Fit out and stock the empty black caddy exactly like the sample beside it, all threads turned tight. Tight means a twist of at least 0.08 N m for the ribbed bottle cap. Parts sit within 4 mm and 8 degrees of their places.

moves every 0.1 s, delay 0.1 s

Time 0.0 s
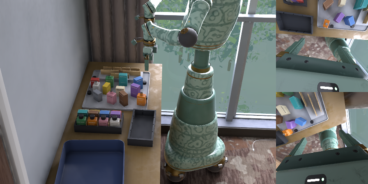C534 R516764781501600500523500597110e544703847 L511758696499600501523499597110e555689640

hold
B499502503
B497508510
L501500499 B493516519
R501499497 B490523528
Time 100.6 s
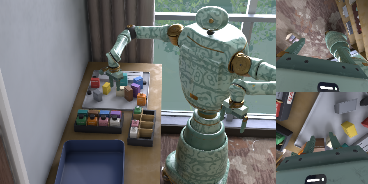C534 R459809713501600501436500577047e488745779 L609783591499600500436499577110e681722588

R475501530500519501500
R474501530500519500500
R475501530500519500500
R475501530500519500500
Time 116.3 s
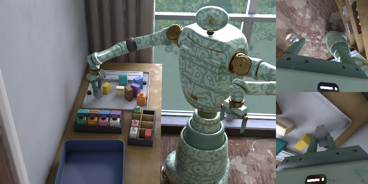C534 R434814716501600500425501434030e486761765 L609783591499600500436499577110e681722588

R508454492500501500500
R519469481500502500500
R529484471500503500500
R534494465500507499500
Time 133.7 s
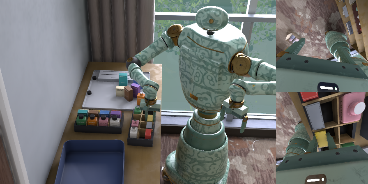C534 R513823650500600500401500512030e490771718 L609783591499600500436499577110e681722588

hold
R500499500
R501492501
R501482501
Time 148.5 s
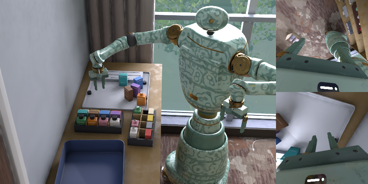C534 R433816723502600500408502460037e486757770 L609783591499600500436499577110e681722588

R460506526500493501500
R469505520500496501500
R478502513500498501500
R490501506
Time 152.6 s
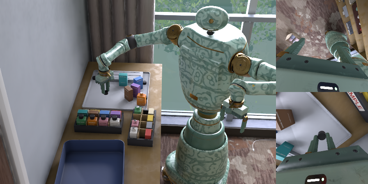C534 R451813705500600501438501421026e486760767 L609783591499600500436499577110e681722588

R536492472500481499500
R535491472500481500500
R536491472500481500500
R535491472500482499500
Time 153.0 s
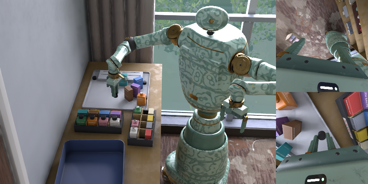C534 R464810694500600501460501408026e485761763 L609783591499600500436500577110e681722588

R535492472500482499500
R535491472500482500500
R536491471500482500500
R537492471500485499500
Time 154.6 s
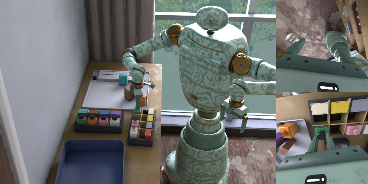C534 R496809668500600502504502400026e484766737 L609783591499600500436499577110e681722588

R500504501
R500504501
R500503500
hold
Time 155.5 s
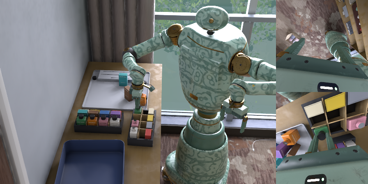C534 R496811668500600501464501407026e483765738 L609783591499600500436499577110e681722587

R500501500500549500500
R500501500500547500500
R500501500499536500500
R500501500500524500500
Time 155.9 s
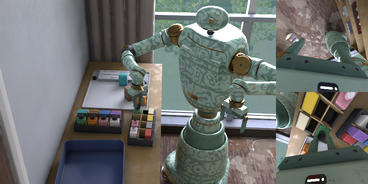C534 R496811668501600501416501446026e482762738 L609783591499600500436499577110e681722588

R499501500500517500500
R499501500500516500500e500501500
R499501500500516500500
R500501500500519500500
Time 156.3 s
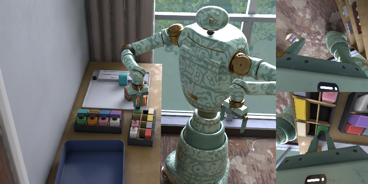C534 R496811668501600501402501478026e481760738 L609783591499600500436499577110e681722588

R500501500500531501500
R499501500500543501500
R499501500499548500500
R499501500499546500500e499496501
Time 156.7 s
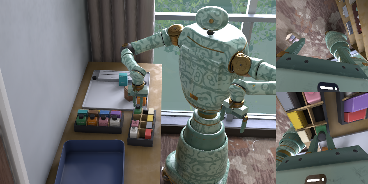C534 R496811668501600501405500530026e480757738 L609783591499600500436499577110e681722588

R499501500500536500500
R500501500500524500500
R500501500500518501500
R500501500500516501500
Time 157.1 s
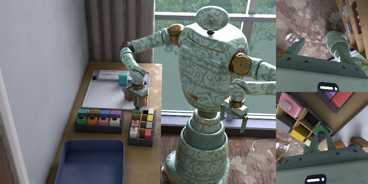C534 R496811668501600501430500571026e480755738 L609783591499600500436499577110e681722588

R500501500500516500500
R499501500500518500500
R499501500500530500500
R500501500499543500500
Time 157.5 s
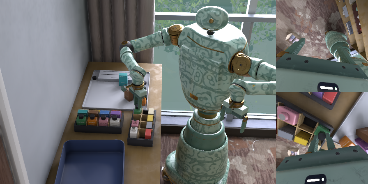C534 R496811668501600501453499588026e479754737 L609783591499600500436499577110e681722588

R500501500499548501500
R500501500500545501511
R500501500500529500500e500499500
hold
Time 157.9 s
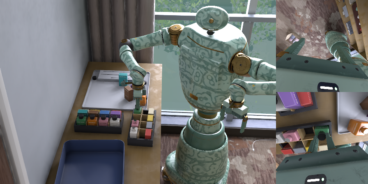C534 R496811668500600501518499598037e478751737 L609783591499600500436499577110e681722588

hold
hold
R500503500
R500506500500496500500
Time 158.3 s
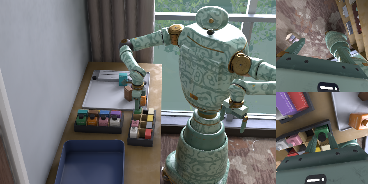C534 R496812668500600501521499598037e479751737 L609783591499600500436499577110e681722588

R500505500500478500500
R500501500500459500500
R500500500500450500500
R501500500500448500500
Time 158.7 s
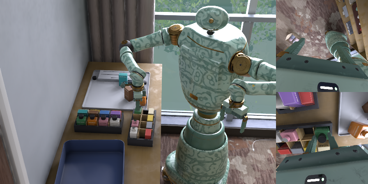C534 R496813668500600501479499598037e479754737 L609783591499600500436499577110e681722588

R501500500500448500500e502510501
R500499501500448500500
R500500501501448499500
R500500500501448500500
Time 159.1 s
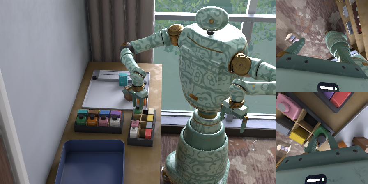C534 R496813668500600500416500554037e480758738 L609783591499600500436499577110e681722588

R500500500500447500500e504510500
R500500500500447500500
R500500501500448500500
R500500501500449500500
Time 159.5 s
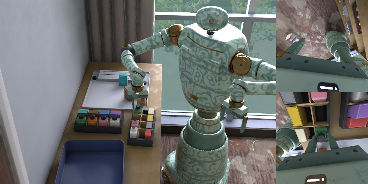C534 R496814668501600501403501477037e482762738 L609783591499600500436499577110e681722588

R500499500500448500500
R500500500500448500500e505511499
R500500501500448500500
R501500501500448500500
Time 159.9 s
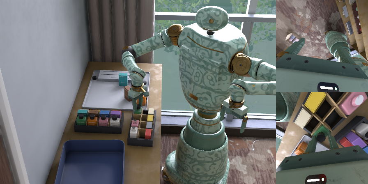C534 R496814668501600501448502415037e483765738 L609783591499600500436499577110e681722588

R501499500500448500500
R500500500500448500500e505511498
R500500500500448500500
R500500501500448500500
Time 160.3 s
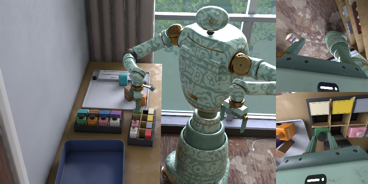C534 R496814668501600501524501403037e485769738 L609783591499600500436499577110e681722588

R500500501500448500500e506510499
R500500500500448500500
R500500500500448500500
R500499500500451500500e507511498
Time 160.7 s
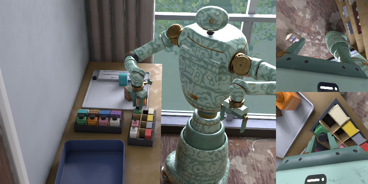C534 R496814668501600501581500441037e487773737 L609783591499600500436499577110e681722588

R501499500500470500500
R501500501500490500500
hold
R500500500500501500483
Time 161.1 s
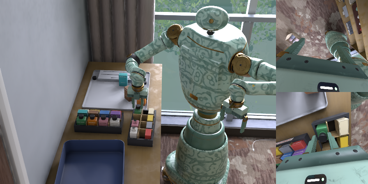C534 R496813668501600501599500484037e489776737 L609783591499600500436499577110e681722588

hold
hold
hold
R499500500500503500493
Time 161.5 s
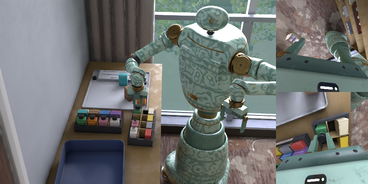C534 R496814668501600501599499483026e489776737 L609783591499600500436499577110e681722588

R499500500500522501504
R500500500500542501500
R500500500500550500500
R500499500500551500500e495492502
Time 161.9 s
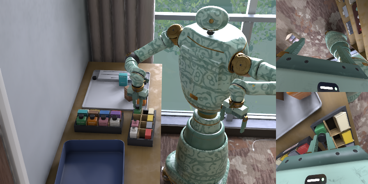C534 R496814668501600502583500444026e486772737 L609783591499600500436499577110e681722588

R500499500500552501500
R500500500499552501500
R500499500499552501500
R501499501500551500500e496492501
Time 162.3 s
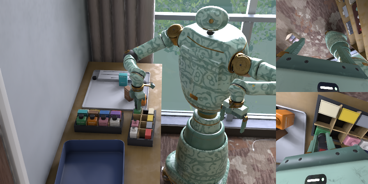C534 R496814668501600501528501404026e485769738 L609783591499600500436499577110e681722588

R500500500500551500500
R500500500500553500500
R500499500500552500500
R500499500500552501500e497494501
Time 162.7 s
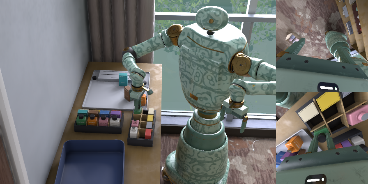C534 R496814668501600501451502413026e483765738 L609783591499600500436499577110e681722588

R500500500500552501500
R500499500499551501500
R500499500499552500500
R499499500500552500500
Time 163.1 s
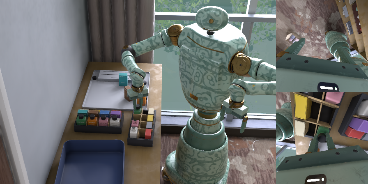C534 R496814668501600501404501473026e482762738 L609783591499600500436499577110e681722588

R500500500500552500500
R500500500500552501500e498495500
R500499501500552501500
R500499501500552500500
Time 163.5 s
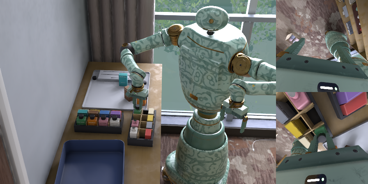C534 R496814668501600501419500559026e480757738 L609783591499600500436499577110e681722588

R500500500500551500500
R500500500500552501500
R500499500500552501500
R500500500499549500500e499496500
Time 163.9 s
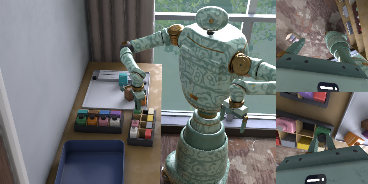C534 R496814668501600501475499597026e479754737 L609783591499600500436499577110e681722588

R500500501499530500500
R500499501500510501500
R500499500
hold
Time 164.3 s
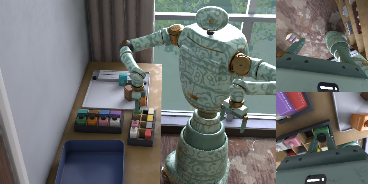C534 R496814668500600501521499598026e479753737 L609783591499600500436499577110e681722588

R500499500500500500511
hold
hold
hold
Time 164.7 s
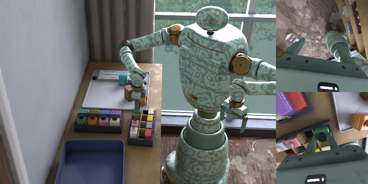C534 R496814668500600501522499598037e479753737 L609783591499600500436499577110e681722588

R500500500500496500500
R500500500500477500500
R501500501500457500500
R501500501500448500500
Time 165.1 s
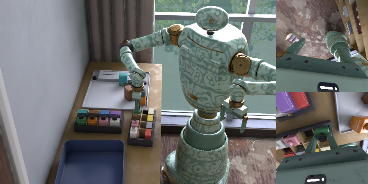C534 R496814668500600501497499600037e479754737 L609783591499600500436499577110e681722588

R500500500500447500500
R500500500500446500500e503510501
R500500500501447500500
R500500501501447500500
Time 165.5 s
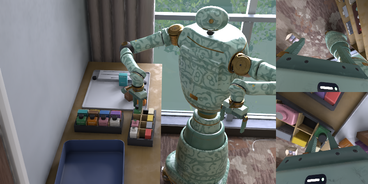C534 R496814668500600501426500567037e480758738 L609783591499600500436499577110e681722588

R500499501500447500500
R500499500500447500500e504510501
R500500500501446500500
R501500500501447500500
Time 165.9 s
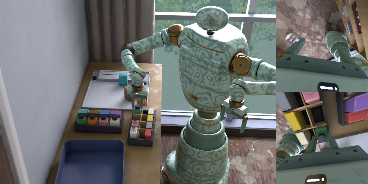C534 R496814668500600501400500502037e481760738 L609783591499600500436499577110e681722588

R500500501500447500500
R500500501500446500500
R500500501500447500500e504511500
R501499500500447500500
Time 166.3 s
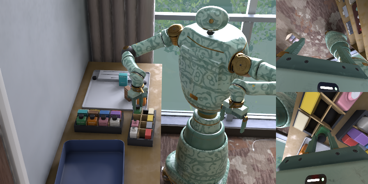C534 R496814668500600501430501429037e482763738 L609783591499600500436499577110e681722588

R501500500500446500500
R500500500500446500500
R500500500500447500500e506510499
R500500500501447500500
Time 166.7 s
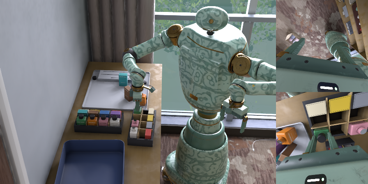C534 R496814668501600501514501401037e485769738 L609783591499600500436499577110e681722588

R500500501500447500500
R500500501500446500500e506512500
R500499500500446500500
R500499500500447500500
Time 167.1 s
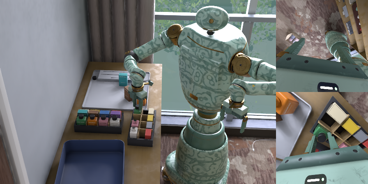C534 R496814668501600501581500442037e487773737 L609783591499600500436499577110e681722588

R500500500500447500500e507511498
R501500500500446500500
R500500501500451500500
R500500501500469500500
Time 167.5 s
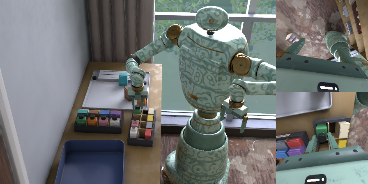C534 R496814668500600501600499509037e489777737 L609783591499600500436499577110e681722588

Re503504498
hold
R500499500500500500482
R500499500
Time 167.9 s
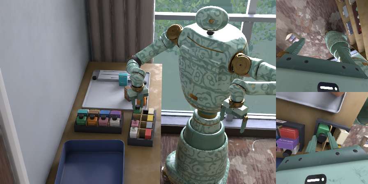C534 R496814668500600501593499536037e491779736 L609783591499600500436499577110e681722588

hold
hold
R500500500500504500500
R500500500500523500500
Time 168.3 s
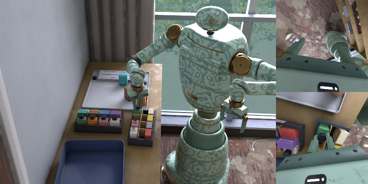C534 R496814668500600501593499536026e491778736 L609783591499600500436499577110e681722588

R500500501500543500500
R500500501500551500500e494491502
R500500500500553500500
R500500500500554501500
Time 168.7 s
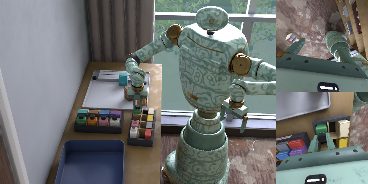C534 R496814668501600501599500483026e488775737 L609783591499600500436499577110e681722588

R500500500500553501500
R500500500500553500500e496492501
R500500500499554500500
R501500500499554501500
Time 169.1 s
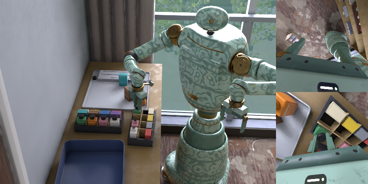C534 R496814668501600501555501417026e486770737 L609783591499600500436499577110e681722588

R501500500500553500500
R500500500500553500500e496493500
R500500500500553500500
R500500500500554501500
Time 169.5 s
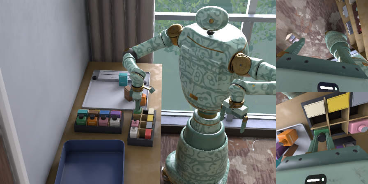C534 R496814668501600501468501405026e483766738 L609783591499600500436499577110e681722588

R500500500500553501500
R500500500500553500500e498494501
R500500500499553500500
R500500500499554500500
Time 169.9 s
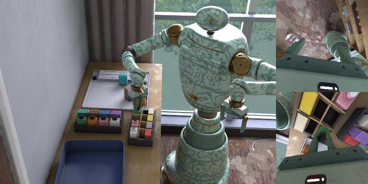C534 R496814668501600501409501459026e482762738 L609783591499600500436499577110e681722588

R500500500500553500500
R500500500500554500500
R500500500500552500500
R500500500500542500500
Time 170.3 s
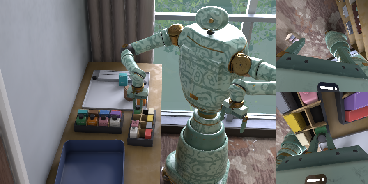C534 R496815668501600501404500529026e481759738 L609783591499600500436499577110e681722588

R500500500500532501500e499499499
R500500500500528501500
R500500500500528500500
R499500500500527500500
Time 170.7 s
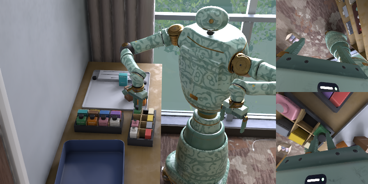C534 R496815668500600501433499574026e480757738 L609783591499600500436499577110e681722588

R499500500500527501500
R499500500500527501500
R499500500500526500500
R500500500500499500500
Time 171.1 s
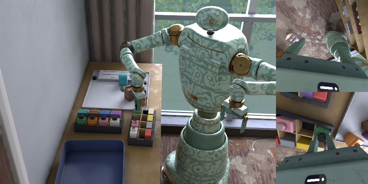C534 R496815668501600501473499596026e479755737 L609783591499600500436499577110e681722588

hold
hold
hold
hold
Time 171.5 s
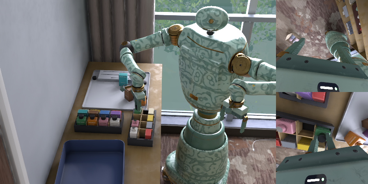C534 R496815668501600501467499595026e479755737 L609783591499600500436499577110e681722588

R500500501500496500500
R500500502500492500500
hold
hold
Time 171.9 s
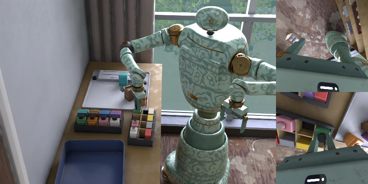C534 R496815668501600501461499592026e479755738 L609783591499600500436499577110e681722588

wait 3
R500500501
hold
hold
R500500501500500500510
R500500501500500500509
R500500501
